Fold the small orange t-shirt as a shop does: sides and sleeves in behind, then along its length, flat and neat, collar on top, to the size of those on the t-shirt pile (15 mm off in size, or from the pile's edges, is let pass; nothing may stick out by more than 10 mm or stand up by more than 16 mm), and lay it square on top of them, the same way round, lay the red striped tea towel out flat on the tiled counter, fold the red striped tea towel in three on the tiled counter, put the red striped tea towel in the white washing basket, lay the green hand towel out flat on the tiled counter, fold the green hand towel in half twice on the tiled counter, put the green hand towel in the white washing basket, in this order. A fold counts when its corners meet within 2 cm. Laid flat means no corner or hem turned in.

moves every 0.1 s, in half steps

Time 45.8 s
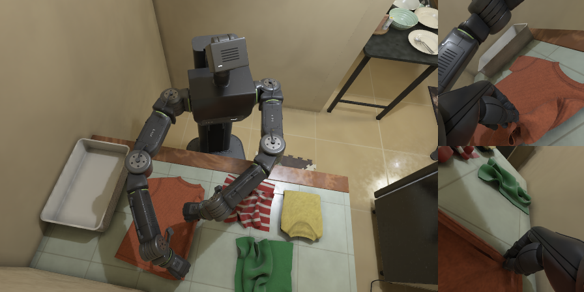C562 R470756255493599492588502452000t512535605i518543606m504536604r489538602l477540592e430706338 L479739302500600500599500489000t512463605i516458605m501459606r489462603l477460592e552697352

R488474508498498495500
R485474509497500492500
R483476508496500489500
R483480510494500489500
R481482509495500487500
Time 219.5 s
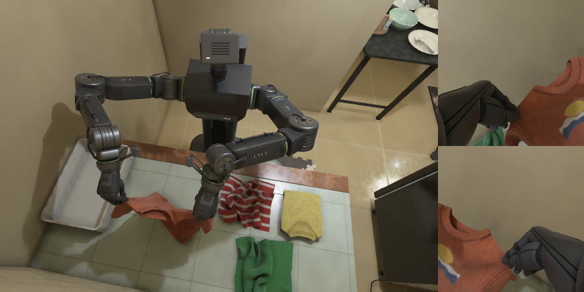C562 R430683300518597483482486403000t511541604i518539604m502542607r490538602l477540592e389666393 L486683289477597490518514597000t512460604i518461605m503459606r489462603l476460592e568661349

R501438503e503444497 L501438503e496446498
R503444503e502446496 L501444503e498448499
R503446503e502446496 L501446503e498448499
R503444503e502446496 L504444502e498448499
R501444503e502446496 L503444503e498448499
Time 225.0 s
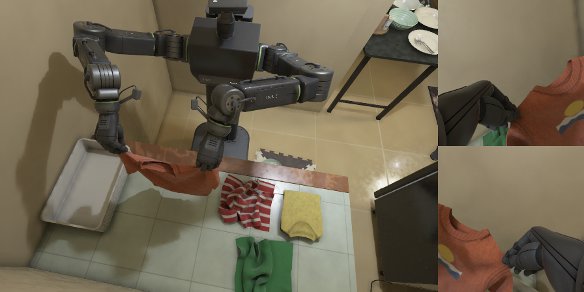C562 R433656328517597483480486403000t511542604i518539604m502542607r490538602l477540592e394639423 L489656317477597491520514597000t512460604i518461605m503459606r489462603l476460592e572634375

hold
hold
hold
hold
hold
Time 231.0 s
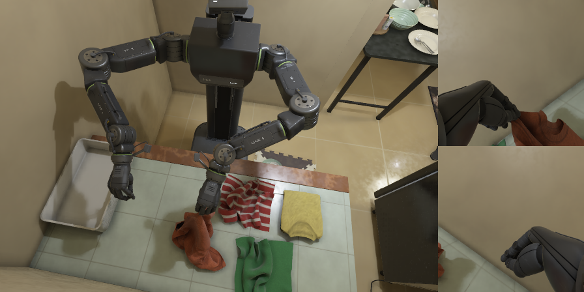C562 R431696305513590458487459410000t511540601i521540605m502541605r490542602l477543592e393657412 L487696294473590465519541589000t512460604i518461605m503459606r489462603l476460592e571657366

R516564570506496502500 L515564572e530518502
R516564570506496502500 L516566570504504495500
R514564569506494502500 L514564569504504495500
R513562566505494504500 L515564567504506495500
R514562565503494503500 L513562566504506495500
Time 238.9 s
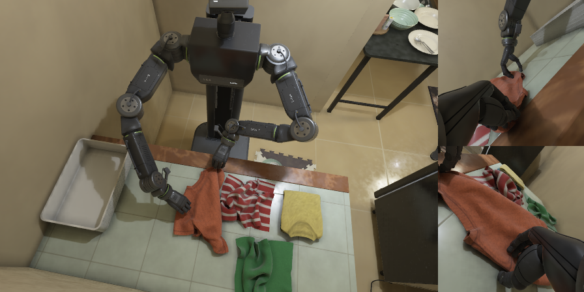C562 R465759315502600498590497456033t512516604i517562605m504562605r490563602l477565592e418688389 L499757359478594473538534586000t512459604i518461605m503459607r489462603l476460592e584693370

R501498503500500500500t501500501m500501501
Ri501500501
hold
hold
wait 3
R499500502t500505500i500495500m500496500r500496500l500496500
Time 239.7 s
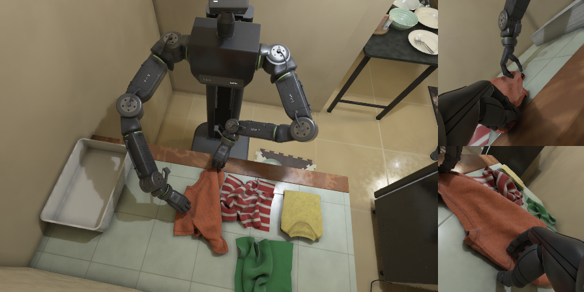C562 R465759315502600499590497456034t513516605i518562606m504562605r490563602l477565592e418688389 L499757359478594473538534586000t512459604i518461605m503459607r489462603l476460592e584693370

R502500501t500506500i500493500m500495500r500495500l500495500
R504500502t500506500i500493500m500495500r500495500l500495500
R504500500t500506500i500493500m500495500r500495500l500495500
R506500501t500505500i500493500m500495500r500495500l500495500
R507502499t500506499i500492499m500495500r500495500l500495500
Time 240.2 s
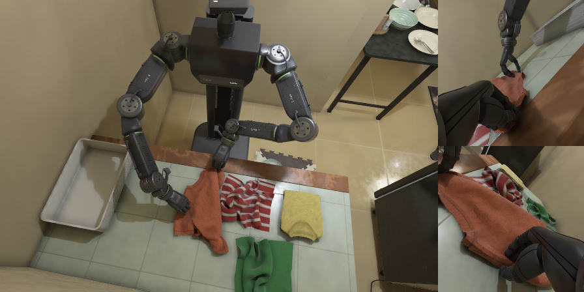C562 R466758315502600499590497456016t513525605i518553606m504554605r490555602l477557592e419688388 L499757359478594473538534586000t512459604i518461605m503459607r489462603l476460592e584693370

R507502499t500506499i500492499m500495500r500495500l500495500
R507502499i500493500m500495500r500495500l500494500
R507502499t500503500i500494500m500495500r500495500l500494500
R506502501t500503500i500493499m500495500r500495500l500494500
R504502500t500504500i500493498m500495500r500495500l501494500
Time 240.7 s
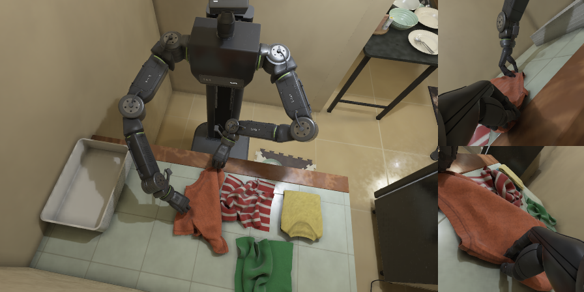C562 R467758314502600499590497456004t513529605i518544606m504547605r490548602l476549592e421689388 L499757359478594473538534586000t512459604i518461605m503459607r489462603l476460592e584693370

R504502502t500506500m500495500r500495500l501494500
Rt500502499m500495500r500495500l500494500
Ri499497499m500495500r500495500
Rt500508498i499495498m500499499r500495500
Rt502525491i498487494m500496497
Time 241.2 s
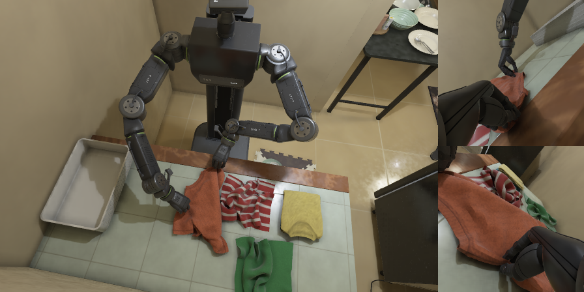C562 R468758314502600499590497456001t513528605i518541605m504541605r490540602l476540592e421689388 L499757359478594473538534586000t512459604i518461605m503459607r489462603l476460592e584693370

Rt505539480i496480489m500492495
Rt507544472i496474485m501489493
hold
hold
hold
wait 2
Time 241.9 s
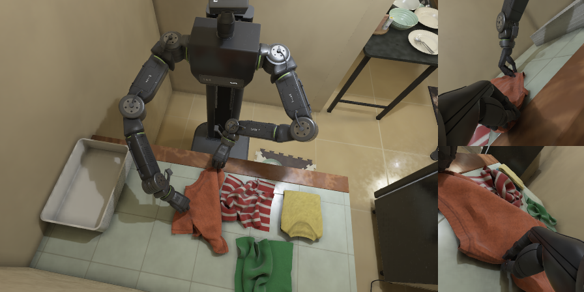C562 R467759314502600499590497456000t513530605i519542605m502542605r490538602l476540592e421689388 L499757359478594473538534586000t512459604i518461605m503459607r489462603l476460592e584693370

R497490507500504500500 L500494500503500499500t506470481i497517491m502513493
R492478514498508499500 L498490499t507464475i497520488m502515491
R486464518499512497500t507543472 L497484497505500498500t507463474i497521488
R483454523498514495500 L496482498506500496500
R482448523498516495500m502489494 L498480499506500496500
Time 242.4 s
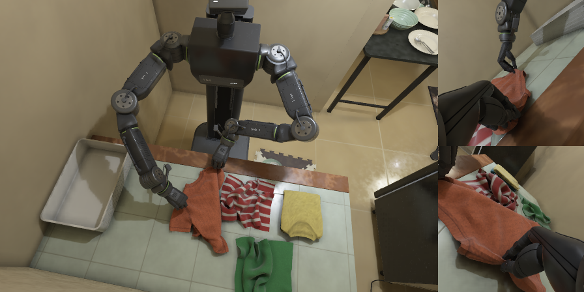C562 R465753316504600497586496449000t513531605i519542605m503542605r490538602l476540592e415684390 L498754359479595476539530587000t512458603i518461604m503458607r489462603l476460592e584691370

R482448523498516495500 L499482497506500496500i497521487
R484452522499516497500 L499482497506500496500
R487460520499514497500e474460515 L498484495506500496500
R492472514m502488493
L500494500
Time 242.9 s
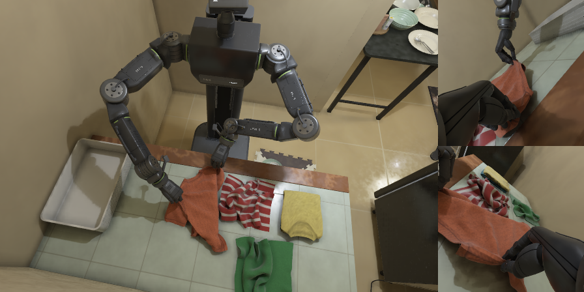C562 R462745320505600495581493441000t513531605i519542605m503542605r490538602l476540592e407676395 L498752358482596480540526588000t512458603i518461604m503458607r489462603l476460592e584687369

hold
hold
hold
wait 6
R495488507501504498500 L500486500500498500500
R492476509499510497500 L502470496502496501500
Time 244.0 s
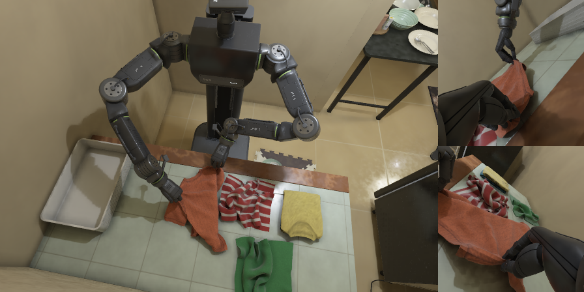C562 R462744320506600496580493441000t513531605i519542606m503542605r490538602l476540592e407675395 L498751358482596480540526588000t512457603i518461604m503458607r489462603l476460592e584687369

R486466513500514496500 L501456494501494503500e504470495
R485460515498516495500 L502452494501492503500
R485458515501516494500 L501448492501492503500
R483456514499518493500 L502446490502492501500
R483454514499518493500 L501442487502492501500m502517490
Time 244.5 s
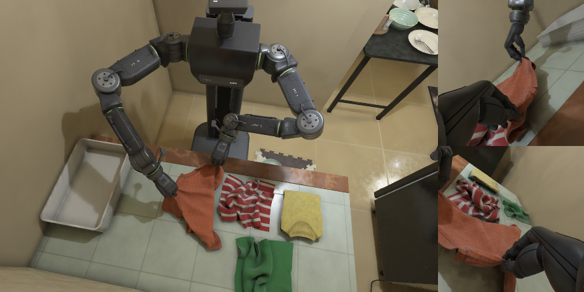C562 R458735323509599494572489431000t512531605i519542606m503542605r490538602l476540592e402669399 L498740356481596480534525591000t512457603i518461604m503458607r489462603l476460592e585681368

R483452514498520495500 L501440487501492503500e505460498
R482450516499520493500 L500438485501492503500e501456498
R483448514499520493500e487476516 L498436484501492503500e497444497
R481446514499522493500e485462526 L499434482501490503500e494434499
R479446513499522493500e484464528 L499432482501490503500t507467475e490424502
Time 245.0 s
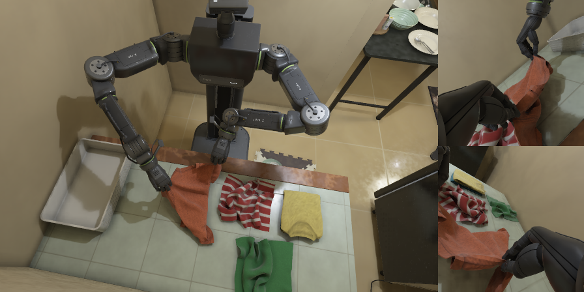C562 R455726325513599491561485422000t512531605i519542606m503542605r490538602l476540592e397661405 L498728352481596480528525593000t512456602i518461605m503458607r489462603l476460592e585671368

R479444513499524493500e483470530 L500432480501490503500e491418505
R480442511499524493500e480484533 L499432478501488503500e488416508
R480442511497524492500e480490533 L499432476499488502500e482410512
R481440509494524493500e480494533 L498430473497486501500e480408517
R479440508494524493500e482492532 L497428471497486501500e479414519
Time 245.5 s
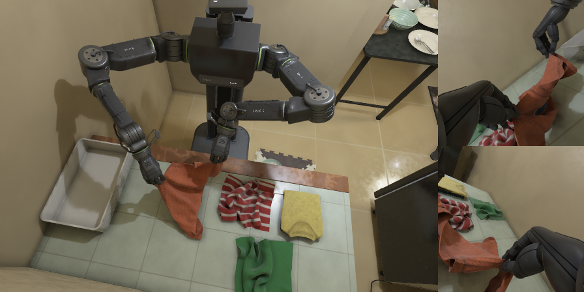C562 R450713327517598486544480412000t512531605i519542605m503542605r490538602l476540592e393656413 L497712346481596478519525595000t512456602i518461605m502458607r489462603l476460592e582652370

R479440508494526493500 L496428468497484503500e477418523
R479440508494526493500 L495428465497484503500e480432522
R480438507494526493500 L496430463495484502500e483448519
R480438507494524493500 L497430462495486502500e489464515
R482438506496524494500 L495432461495486502500e484458517
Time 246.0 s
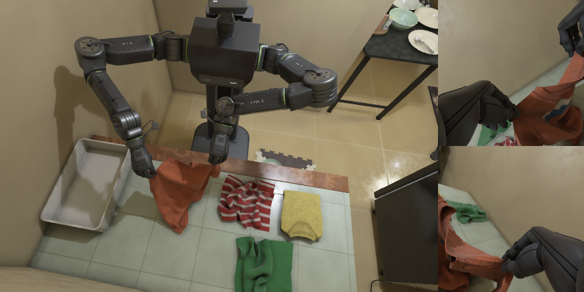C562 R445700327519596479526474407000t512531605i519542605m503543605r490538602l476540592e389653420 L496698338482595474508528596000t512456602i518461605m502457608r489462603l476460592e578639374

R483440504496526494500 L496432459497484503500e478452521
R485440504494526493500 L493434460495484502500e476456520
R486440503494526493500 L493434460495486502500e478468515
R487438501494524493500 L493436460e485480511
R489440500495522496500 L491438459495498502500e491486507
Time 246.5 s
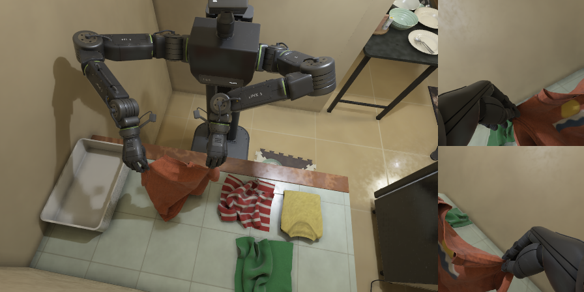C562 R441687327519594472507470405000t512531605i519542605m503543606r490538602l476540592e388650424 L494684329483594470499530595000t512456602i518461604m502457608r489462603l476460592e574630378

R490442498494518498500 L491440459495504502500
R490442493496516500500 L491442459495508502500
R489442489496514500500 L494444458496512500500
R489444485496512500500 L492446457496512500500e502508494
R489446480496512500500 L492448457496512500500
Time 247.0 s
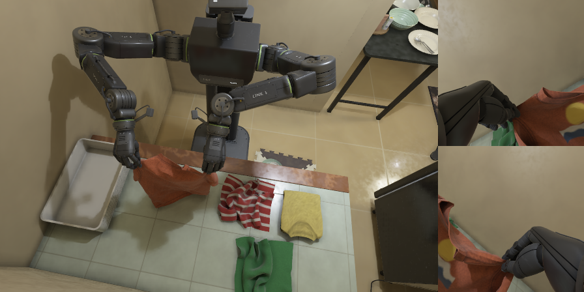C562 R438677325516593467497467406000t512531605i519542605m503543606r490538602l476540592e389646425 L492673321481593468504533594000t512456602i518461604m502457608r489462603l476460592e574629378

R490448478496512500500 L491450459495510502500
R488448477496512500500 L491452459495510502500
R489450476496510500500 L491454461495510502500
R489452476496510500500 L492458464496510500500
R489454476496510500500e520476483 L491460466496508500500
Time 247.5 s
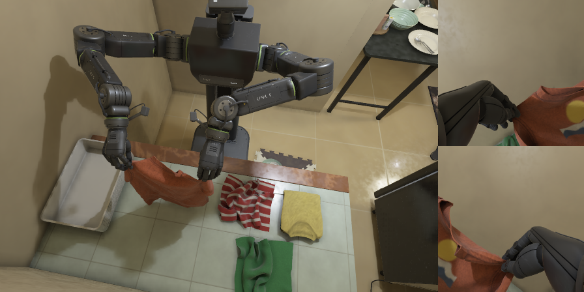C562 R435665319514592463489465407000t512531605i519542605m503543606r490538602l476540592e392643422 L489663311478592467512536593000t512455602i518461605m502457608r489462603l476460592e573630377

R491456476497510503500 L493462466496508500500
R492460477497510501500 L492466468497508501500
R494464478497508501500 L493470471497508501500
R497474486 L495478481
L499488491497502501500
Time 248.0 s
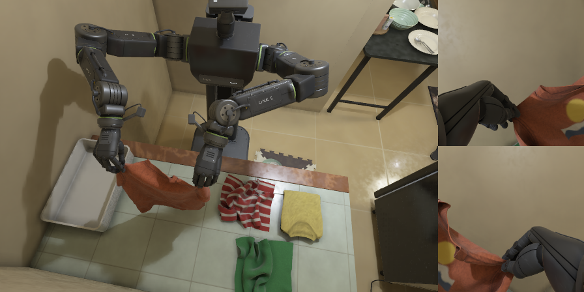C562 R433659314511592462484463408000t512531605i519542605m503543606r490538602l476540592e396639419 L487657305477592468516537592000t512455602i518461605m502458608r489462603l476460592e569631376

hold
hold
L503498503
hold
hold
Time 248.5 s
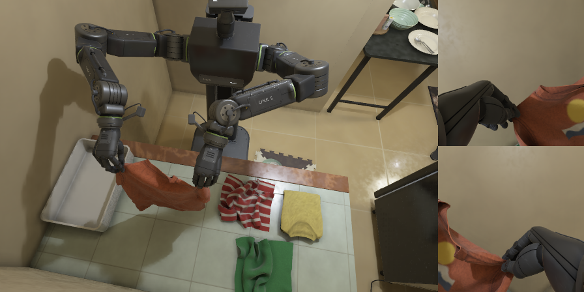C562 R433658314511591461484463408000t512531605i519542605m503543606r490538602l476540592e396638419 L487657304476591467516537591000t512455602i518461605m502458608r489462603l476460592e569631376

hold
hold
hold
hold
hold
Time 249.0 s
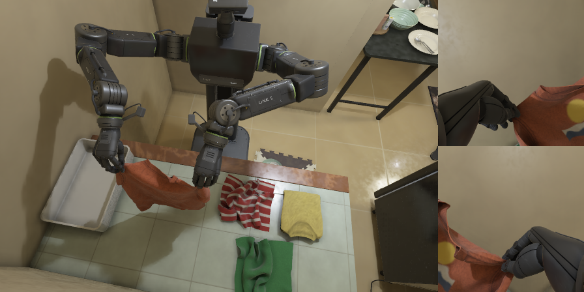C562 R433658314511591461484463408000t512531605i519542605m503543606r490538602l476540592e396638419 L487657304476591467516537591000t512455602i518461605m502458608r489462603l476460592e569631376

hold
hold
hold
hold
hold
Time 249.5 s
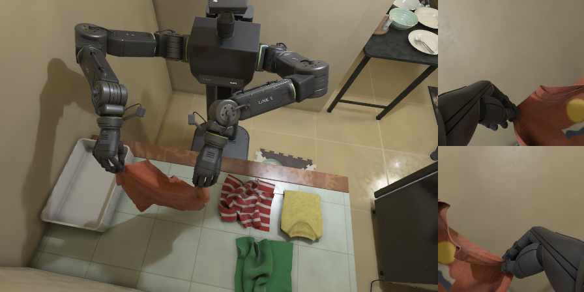C562 R433658314511591461484463408000t512531605i519542605m503543606r490538602l476540592e396638419 L487657304476591467516537591000t512455602i518461605m502458608r489462603l476460592e569631376

hold
hold
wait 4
R500498489 L500498489
R497500477497500501500 L499498478
R495500465 L497500466497500501500
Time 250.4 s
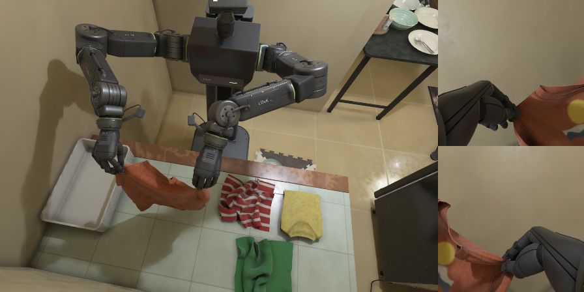C562 R433658313511591461484463408000t512531605i519542606m503543606r490538602l476540592e397638418 L487656303477591467516537591000t512455602i518461605m502458608r489462603l476460592e568632375

R495502461497502501500 L495502461e473512491
R495502461496502500500 L495500461
R497500462 L494500463496500500500
R494502463 L493500465
R495502461496500500500 L496502463495500502500
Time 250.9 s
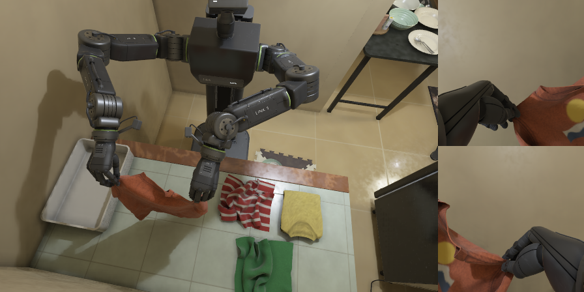C562 R431659304511591459483461409000t512531605i519542606m503543606r490538602l476540592e400639412 L486657294476591465516539591000t512455602i518461605m502457608r489462603l476460592e563635373

R495502461 L497502462
R496504463495500502500e523504471 L497504462
R496506463e525504472 L496506463496500500500
R496508463495500502500 L496508463496500500500
R494510463 L496510463495500502500
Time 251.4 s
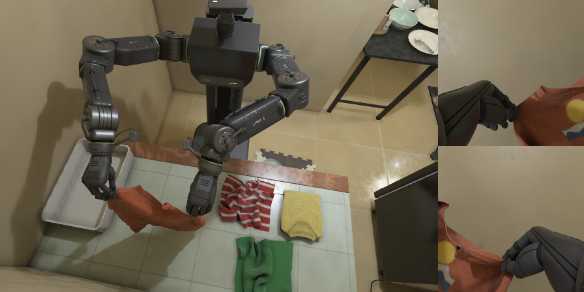C562 R430660296510590457484459410000t512531605i519542606m503543606r490538602l476540592e405641406 L484658286476590464516541590000t512455602i518461604m502458608r489462603l476460592e556639371

R495514461496502500500 L495514461495500502500
R495518461496502500500 L494520463
R496522463495500502500 L496522463496500500500
R496522468495500502500 L496524468496500500500
R498524475 L498526475495500502500
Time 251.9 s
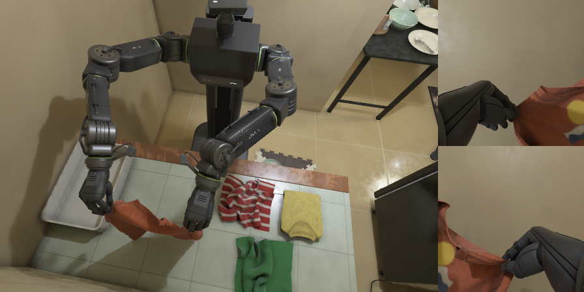C562 R428664286509589455484456411000t512531605i519542606m503543606r490538602l476540592e409644400 L483662276475589462516543589000t512455602i518461604m502458608r489462603l476460592e549645369

R498526484496500500500 L498528484495500502500
R501528492496500500500 L501528492
R501530498 L503530499
R502532501 L504532502e499510497
R503534503 L503534503498500499500
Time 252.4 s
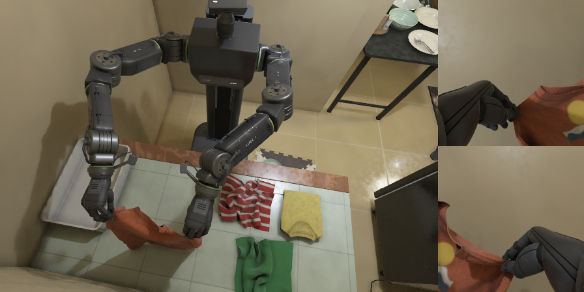C562 R428671283509588453484455412000t512531605i519542606m503543606r490538602l476540592e409648398 L482669273474588460516545588000t512455602i518461604m502458608r489462603l476460592e548649368

R505534504e502508496 L504534506
R504538511 L504538511500500500500
R505538519502500501500 L507538520
R507540534504500500500 L509542534504500500500
R512542549 L511542550
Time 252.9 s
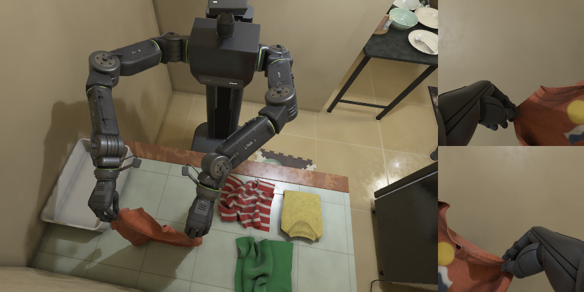C562 R428679285509588453484455412000t512531605i519542606m503543606r490538602l476540592e407649400 L482677276475588460516545588000t512455602i518461604m502458608r489462603l476460592e552650367

R513544560504500500500 L513544560504500500500
R514546565504500500500 L516546565504500500500
R514548565504500500500 L515550567
R514552565 L514552565505500498500e539500501
R514556565504500500500 L514556565e532502501
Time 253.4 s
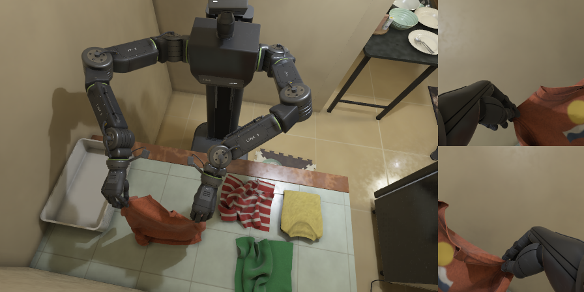C562 R430688297509589455484457411000t512531605i519542606m503543606r490538602l476540592e398652407 L484686287475589461516543589000t512455602i518461604m502457608r489462603l476460592e563648367

R515558567 L515558567
R515558567504500500500e473524528 L516560570503500497500
R514560569e472526529 L515560572
R514562569504500502500e476526527 L515562572
R514562569 L516564570504500500500
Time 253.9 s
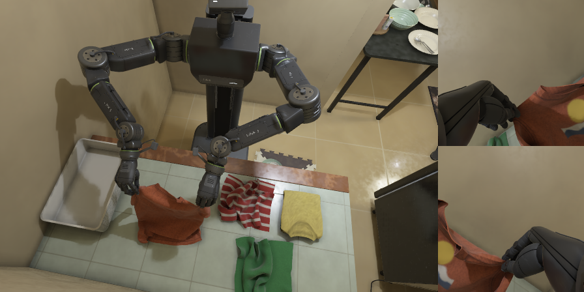C562 R433702312509590457483459410000t512531605i519542606m503543605r490538602l476540592e391658414 L487700302476590463516541590000t512455602i518461604m502457608r489462603l476460592e570650367

R515560567504500502500 L514564569505500498500
R515558567 L515560567
R514558565504498500500 L515560567e512524497
R512558564 L515558567503502499500e512526497
R512556564504498500500 L513558566e506526496
